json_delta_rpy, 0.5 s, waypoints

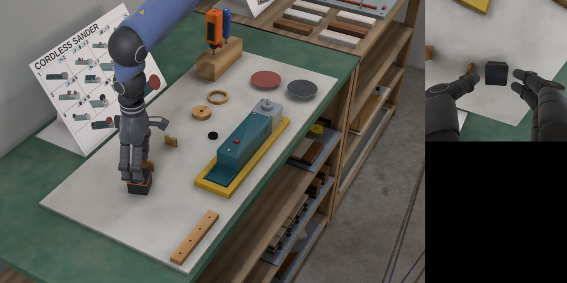R 863 16 90, 0 -1 -100, -1 100 -1, 66, tips 0 -45 177, 15 44 178, -15 44 178. Base. Camera 438 1167 1158, 15 -76 -63, -98 -19 0

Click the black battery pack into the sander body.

{"arm": {"position": {"x": 2.6, "y": 0.7, "z": -33.0}, "rotation": {"roll": 0.7, "pitch": -0.3, "yaw": 0.0}, "thumb": {"thumb_x": 0.0, "thumb_y": -0.3, "thumb_z": 0.0}, "index": {"index_x": 0.0, "index_y": 0.3, "index_z": 0.0}, "middle": {"middle_x": 0.0, "middle_y": 0.2, "middle_z": 0.7}}}
